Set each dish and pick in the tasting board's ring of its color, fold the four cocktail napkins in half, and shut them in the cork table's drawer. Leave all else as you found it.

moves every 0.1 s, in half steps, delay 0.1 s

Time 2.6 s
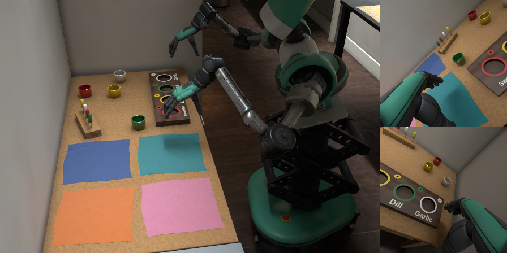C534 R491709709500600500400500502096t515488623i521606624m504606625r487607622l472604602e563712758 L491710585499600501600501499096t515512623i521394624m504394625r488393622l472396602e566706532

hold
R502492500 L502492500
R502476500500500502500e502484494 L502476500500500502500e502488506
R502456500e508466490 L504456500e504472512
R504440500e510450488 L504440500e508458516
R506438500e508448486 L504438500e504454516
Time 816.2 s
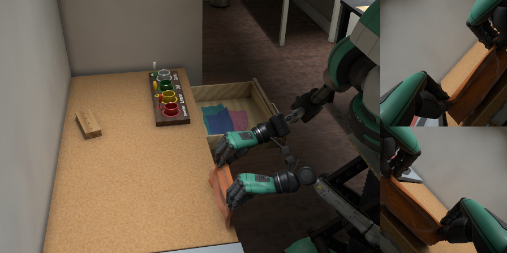C534 R521718522444583493423445467000t514540625i519552626m503549625r488547621l472549609e608719605 L526719479445583494583554486000t513463625i521451625m504451626r488453622l472451609e637718426

R488472501504500480500 L490472497502500480500
R488472501504500480500 L490474497503500478500
R488474501505500478500 L488474497501500478500
R486474500503500478500 L484474496501500478500
R484474500503500478500 L484474496502500480500
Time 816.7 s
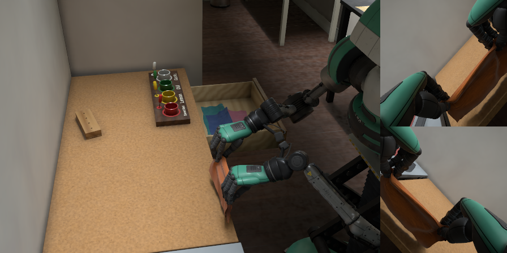C534 R519712522460592496415461465000t514540625i518552626m503549625r488547621l472549609e598716600 L524713479460592495591539486000t513463625i521451625m504451626r488453622l472451609e625715427

R484474500502500480500 L486474496502500482500
R486476500502500484500 L488478497502500484500
R490484501501500488500m501494497 L490484497501500488500
R494490501 L494488497501500492500
R498494502502500496500
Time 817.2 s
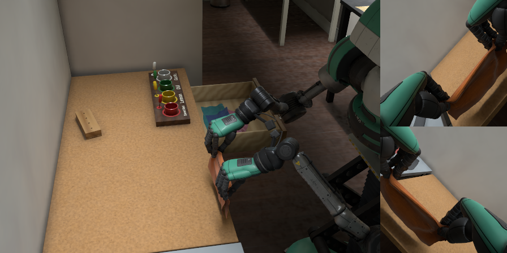C534 R516708521473596497410474465000t514540625i518552626m503549625r488547621l472549609e589712594 L521708479473596497595527487000t513463625i521451625m504451626r488453622l472451609e614712429

hold
hold
hold
hold
hold
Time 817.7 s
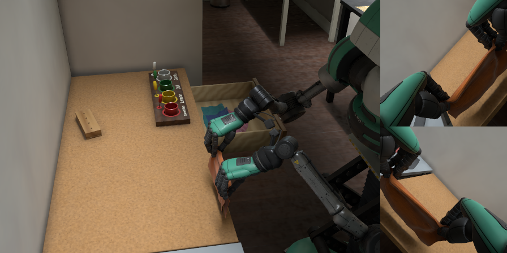C534 R516707521474597497410475465000t514540625i518552626m503549625r488547621l472549609e588712593 L521708479474596497596526487000t513463625i521451625m504451626r488453622l472451609e613711430

hold
hold
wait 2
B499496500
B498491500
B497484500
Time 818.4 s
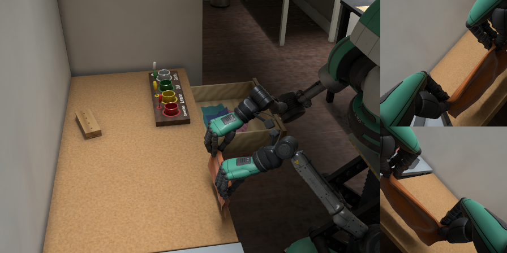C534 R516707522474597498410475465000t514540625i518552626m503549625r488547621l472549609e588712593 L521708479474596498596526487000t513463625i521451625m504451626r488453622l472451609e613711430

B496478500
B495472500
B494467500
B494462500
B493457500
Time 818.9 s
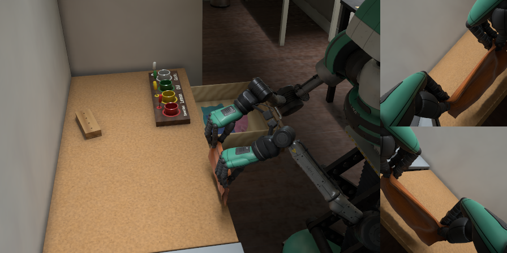C534 R517707535474597498410475465000t514540625i518552626m503549625r488547621l472549609e589712605 L522708493474596497596526487000t513463625i521451625m504451626r488453622l472451609e614711442

B491452500
B490448500
B490445500
B490442500
B489439500
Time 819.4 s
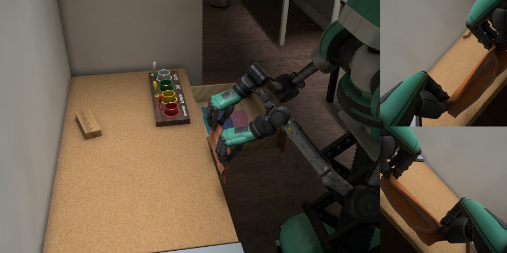C534 R518707561474597497410475465000t514540625i518552626m503549625r488547621l472549609e590712630 L524708518474596497596526487000t513463625i521451625m504451626r488453622l472451609e615711466

B488437500
B488436500
B488435499
B488434500
B488434500
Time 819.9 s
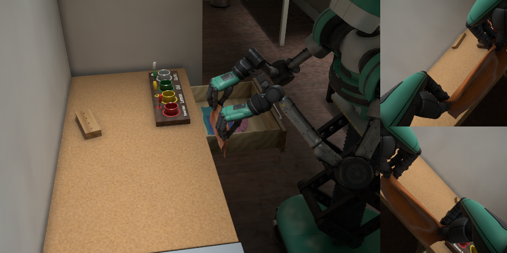C534 R520707594474597497410475465000t514540625i518552626m503549625r488547621l472549609e592712662 L525708551474596497596526487000t513463625i521451625m504451626r488453622l472451609e617711498

L498498498 B489436500
B489438499
B489440500
R498500500500500500500 B489442500
R500498500 B490445500
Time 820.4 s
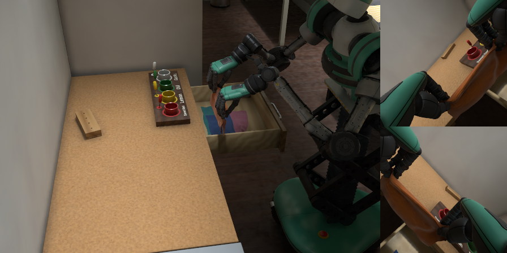C534 R522707626474597497410475465000t514540625i518552626m503549625r488547621l472549609e594712694 L527708583474596497596526487000t513463625i521451625m504451626r488453622l472451609e619711531

B491449500
B492453500
B493458500
B493463500
B494468500
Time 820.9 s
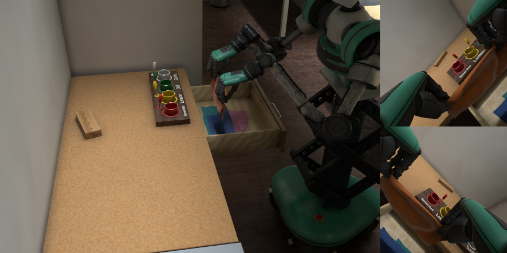C534 R523707650474597497410475465000t514540625i518552626m503549625r488547621l472549609e596712720 L528708608474596497596526487000t513463625i521451625m504451626r488453622l472451609e620711556

B495473500
B497479500
B497486500
L501500494500500498500 B498492500
L501500494
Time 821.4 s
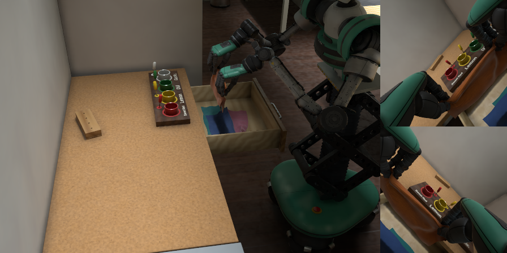C534 R524707662474597497410475465000t514540625i518552626m503549625r488547621l472549609e597712733 L529708619474597497596525487000t513463625i521451625m504451626r488453622l472451609e621711570

hold
hold
hold
hold
hold
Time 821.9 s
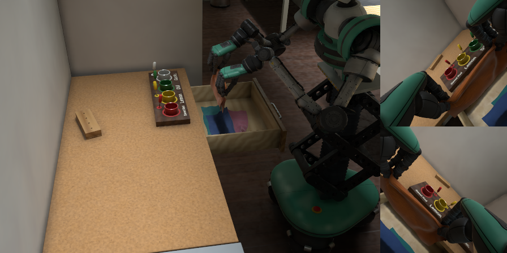C534 R524707661474597497410475465000t514540625i518552626m503549625r488547621l472549609e597712733 L529708619475597497596525487000t513463625i521451625m504451626r488453622l472451609e621711570

hold
hold
R500500500 L500500500
hold
hold
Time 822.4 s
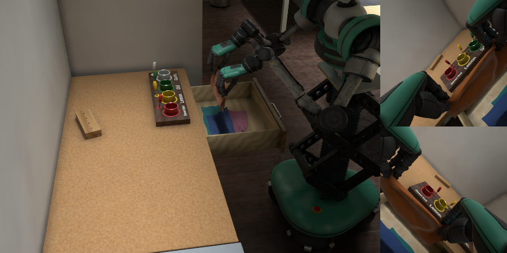C534 R524707661474597497410475465000t514540625i518552626m503549625r488547621l472549609e597712733 L529708619475597497596525487000t513463625i521451625m504451626r488453622l472451609e621711570

hold
R500502504 L498502502
R497506510 L495504507
R492512517 L492510517
R487516525500500502500 L489516523500500502500
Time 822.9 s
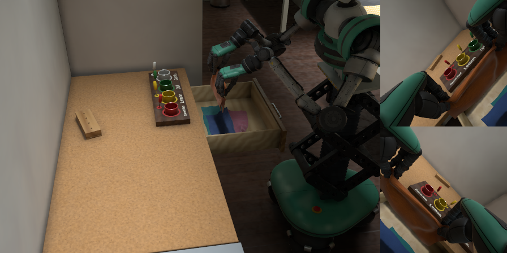C534 R523709663474597497410475465000t514540625i518552626m503549625r488547621l472549609e597712734 L528709621475597497596525487000t513463625i521451625m504451626r488453622l472451609e620711571

R485520528 L487520527
R484522530500500502500 L487522527500500502500
R484522530500500502500 L485522528500500502500
R484522530 L485522528
R486522531500500502500 L485520528500500502500
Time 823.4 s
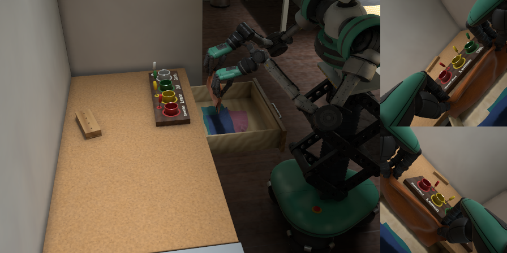C534 R520714669473596497410473465000t514540625i518552626m503549625r488547621l472549609e600713739 L525714627473596497596526487000t513463625i521451625m504451626r488453622l472451609e619713575

R486522531 L485520528500500504500
R484522530500500502500 L485522528
R484522530500500502500 L487522527
R484522530500500504500 L485520526500500502500
R486522533 L485520528
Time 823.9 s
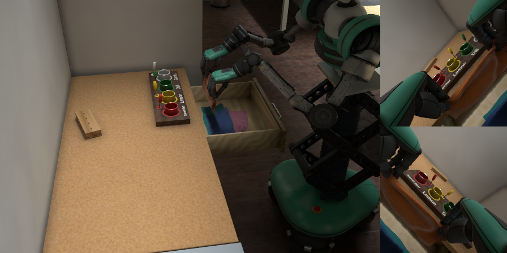C534 R516719677471596497411472465000t514540625i518552626m503549625r488547621l472549609e604713744 L521719634472596497595528487000t513463625i521451625m504451626r488453622l472451609e617714580

R484522530 L485520528500500504500
R484524530500502502500 L487522527
R485526526 L487526523
R488530521500500502500 L486530518500500502500
R490534515500500502500 L488534513
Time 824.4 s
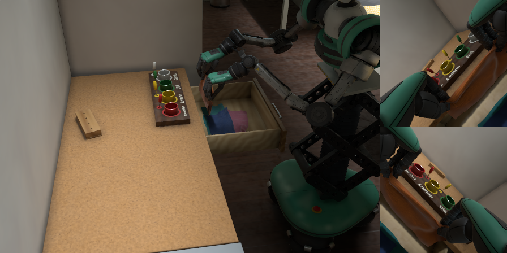C534 R512725684469595496411470466000t514540625i518552626m503549625r488547621l472549609e608713748 L517725641470595497595529486000t513463625i521451625m504451626r488453622l472451609e616715586

R491536507 L491538507500500502500
R494538503500500504500 L492536501500500504500
R494540499 L492538497
R494540499 L494540497500500502500
R494540499500500502500 L494540497500500502500
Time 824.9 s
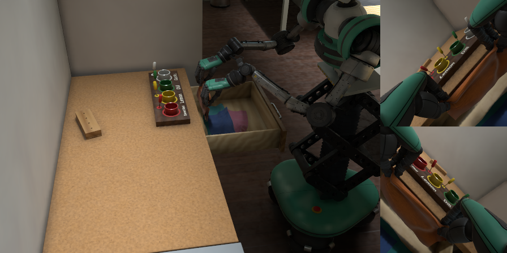C534 R510735685468595496412468466000t514540625i518552626m503549625r488547621l472549609e611714749 L515734643468595496594531486000t513463625i521451625m504451626r488453622l472451609e617717588

R498540500500500504500 L496538498500500504500
R500540500 L498538498
R506538501 L506538499500500502500
R514536502502500502500 L512536499500500502500e517508494
R522534503500500504500 L518534498500500504500e521508490
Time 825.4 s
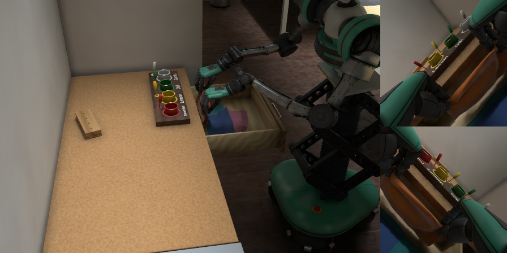C534 R510745685466594496412467466000t514540625i518552626m503549625r488547621l472549609e614717747 L515744643466594496593533486000t513463625i521451625m504451626r488453622l472451609e620719588

R526532503500500504500 L524532501
R528528503500500504500 L530528501500500504500
R530524503500500504500 L532524502500500504500
R532524504500500504500 L532522502500500504500
R534522504500500504500 L534522502500500504500
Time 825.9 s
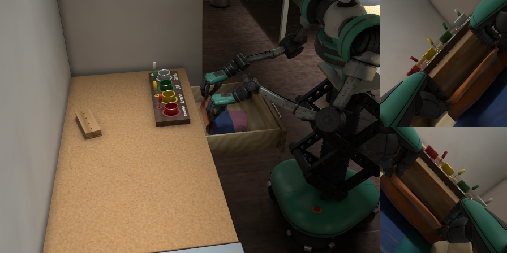C534 R516752686463593495413463466000t514540625i518552626m503549625r488547621l472549609e622719748 L521751643463593496592536486000t513463625i521451625m504451626r488453622l472451609e627722587

R536522504500500504500 L536520504500500504500
R536520504500500504500e535504510 L536518502500500504500
R536518504500500504500e537502510 L536516502499500506500
R534514504499500506500e538502506 L536514502499500506500
R532512506 L530510503
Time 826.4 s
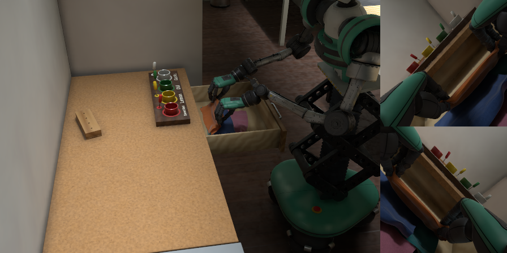C534 R525757686459591495415460466000t514540625i518552626m503549625r488547621l472549609e631721750 L530756644459591496591540486000t513463625i521451625m504451626r488453622l472451609e635724585

R526508503 L524508503
R518506502 L516506502
R510504501 L510504499
L504502498
hold
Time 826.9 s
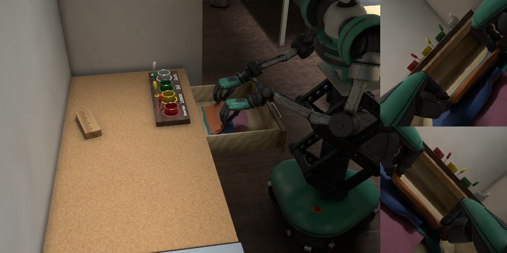C534 R530759687458591495415459466000t514540625i518552626m503549625r488547621l472549609e637721751 L534757645458591496590541486000t513463625i521451625m504451626r488453622l472451609e640725585

hold
R502498502500500498500t503520492i501486495m501497498r500502501l500502500 L502498500498500498500t504478492i499510496m500504497r500498500l500498500
R504498502500500496500t502506497i502499499m501506500r499511501l499507501 L504498500t503492497i500496501m500494499r499490501l499492501
R504498500t501490499i502512500m501518501r499520501l499518501 L504496500500500496500t502508499i500485501m500487500r500485500l499481501
R504498500500500496500t501484499i501514499m501515500r500517500l499520500 L506498499t501514499i499481501m500484500r500483500l500480500
R506496499500500496500t501482499i501519498m500513499r501509499l501516499 L504496500500500496500t501517499i499481499m500487499l501486499
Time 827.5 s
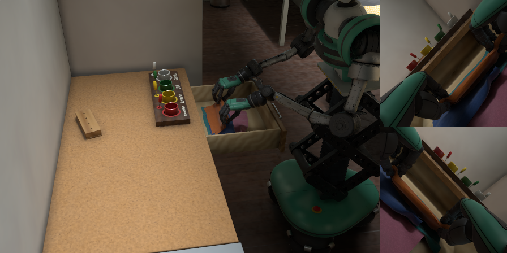C534 R530759687459591495415460466005t515537624i520555626m504560626r487560622l471560610e637720751 L535757645460592496591539486006t515464624i521444627m504442625r487442622l471439610e640725585

R506496501500500496500t500489500i501512499m500507499r501507499l501508499 L506498503500500496500t500510500i500489499m500490500r500491500l501493499
R506498501500500496500t500496500i500506500m500505500 L504496502500500496500t500503500i500496499m500495500
R504498500500500496500t500500501l500501500 L506496501500500496500r500496500
R504496498500500496500 L504496500500500496500
R504496500500500496500 L504496500500500496500
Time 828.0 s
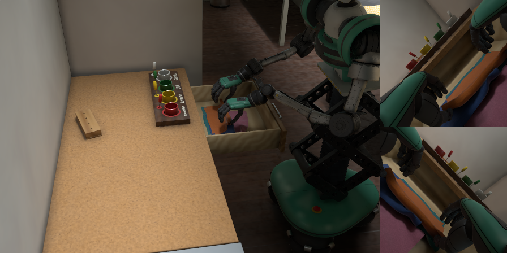C534 R532759687463593496413464466032t515523624i521570625m504570625r488570621l472572609e636720752 L537757645463593496592536486032t515477624i521430625m504430625r487430622l472428609e640725585

R506496501500500496500 L506496501500500496500
R508496501501500494500 L508496501501500494500
R514496502501500492500 L516496502501500492500
R520492502501500490500 L520490502501500490500e497498492
R520484502501500488500 L520486502501500488500
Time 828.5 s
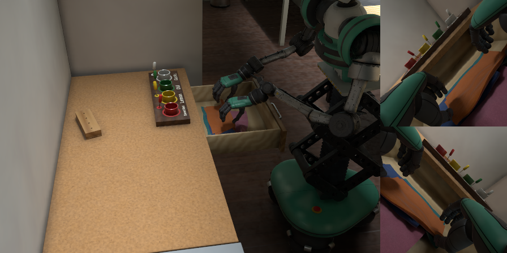C534 R534758688468595496412468466032t515523625i521570625m504570625r488570621l472572609e636719754 L539756645468595496594532486032t515477624i521430625m504430625r487429622l472428609e639725584

R516476502501500488500 L514476502501500488500
R508468501501500488500 L508468501501500488500
R504464500501500488500 L504462502501500488500
R500458500501500490500 L502458502501500490500
R500458500501498490500 L500458502501500490500
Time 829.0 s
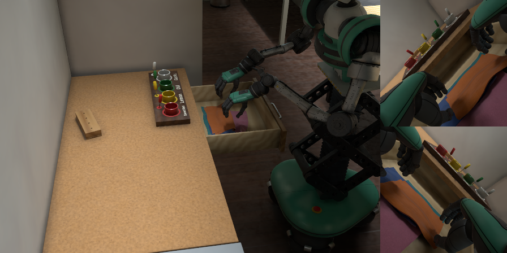C534 R538751688477597497409478466032t515523625i521570625m504570625r488570621l472572609e633717757 L542749646477597498597522487032t515477624i521430625m504430625r487429622l472428609e637724584

R498458500501498490500 L500458500501500490500
R498460500501500492500 L500460500501500490500
R500466500501500492500 L500466500501500492500
R500472500501500494500 L500470500501500494500
R500480502500500496500 L500480500
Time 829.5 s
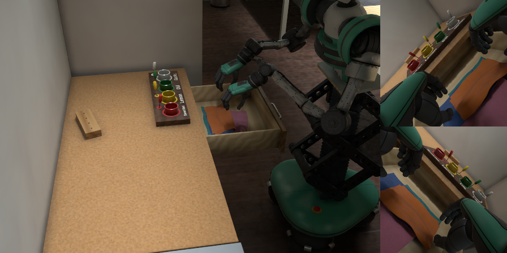C534 R538742688485599498408485465032t515523625i521570625m504570625r488570621l472572609e627715757 L542739646485599499598515487032t515477624i521430625m504430625r487429622l472428609e631723585

R500488500 L500488500500500498500
R500494500
hold
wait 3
B497502500
B487508500
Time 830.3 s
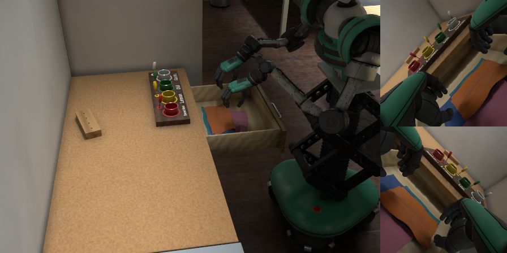C534 R538739688486599498407486465032t515523625i521570625m504570625r488570621l472572609e625715757 L542737646486599499598514487032t515477624i521430625m504430625r487429622l472428609e630723586

B474516499
R506494497502500500500 L506494497 B462522499
B457525498
B459525499
B467520499
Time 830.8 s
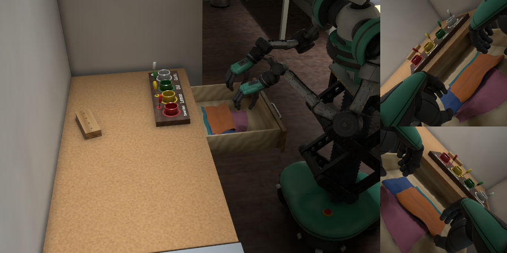C534 R552739682486599499407487465032t515523625i521570625m504570625r488570621l472572609e639715751 L557737640486599499598514487032t515477624i521430625m504430625r487429622l472428609e644723580

B480512500
hold
hold
hold
hold
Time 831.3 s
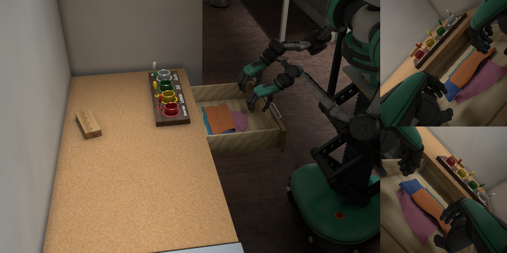C534 R562739678486599499407486465032t515523625i521570625m504570625r488570621l472572609e649715746 L566737635486599499598514487032t515477624i521430625m504430625r487429622l472428609e653723575

hold
hold
hold
hold
hold
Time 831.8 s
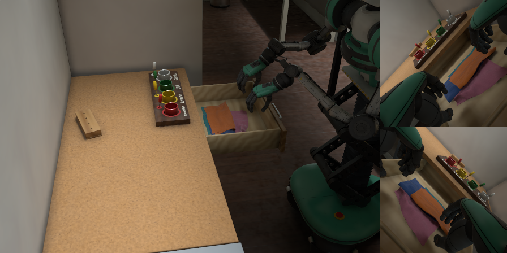C534 R562739678486599499407486465032t515523625i521570625m504570625r488570621l472572609e649715747 L566737635486599499598514487032t515477624i521430625m504430625r487429622l472428609e653723576

hold
R508498505498500504500t500504499i500499500m500498500r500498500l500498500 L503496492t500502500i500498500m500497500r500498500l500497500
R515498512497502508500t500507499i500496500m500496500r500496500l500495500 L504494484t500508500i500492500m500492500r500492500l500491500
R530496521495504511500m500496500r500496500 L509488473502498502500t500513500i500487500m500486500r500488500l501488500
R541492527492506517500t500504500i500496500m500496500r500496500l500495500 L512484461502498504500t500517500i500483500m500483500r500486500l500484499
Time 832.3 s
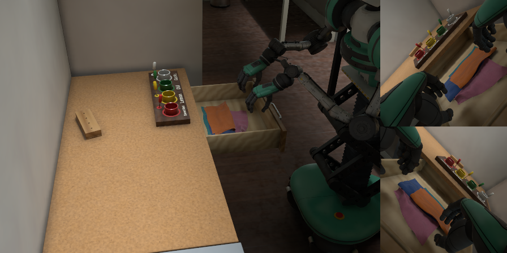C534 R563739679483598497407483466025t515528624i521568625m504568625r488568621l472569609e654714750 L567737634486599499598514487040t515481624i521425625m504425625r487425622l472422609e655723573

R549492532490506521500t500503500i500496500m500496500r500496500l500494500 L513482453502498504500t500518500i500482500m500482500r500484500l500484497
R551492534489506523500i500496500m500496500r500496500l500494500 L514482451502498504500t500518500i500482500m500482500r500481499l500485495
R549496532489506523500t499503500i500496500m500496500r500496500l500494500 L514480451502498504500t500518499i500483499m500482500r500481499l500486494
R545500527489506523500i500496500m500496500r500496500l500494500 L516482449502498504500r500489500
R542504523491504523500t500503500i500496500m500496500r500496500l500494500 L516484449r500494500
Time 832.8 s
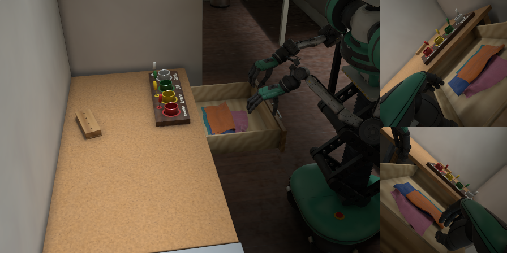C534 R573737686466594491410465472016t515532624i521563625m504562625r488562621l472562609e673708757 L569733623482598500598517489091t515506624i521399625m504400626r487400622l472401605e660722566

R538506518493502523500t500503500i500496500m500495500r500496500l500494500 L516486449502500502500r500497500
R536508516493502525500t500503500i500496500m500495500r500495500l500495500 L516486449504498504500t500501500
R534510516493504525500t500503500i500496500m500495500r500495500 L518490448504498504500
R534514516493504525500t500504500i500496500m500495500r500495500 L518492448501498506500
R531516514493504525500i500495500m500495500r500495500 L518494448501498510500
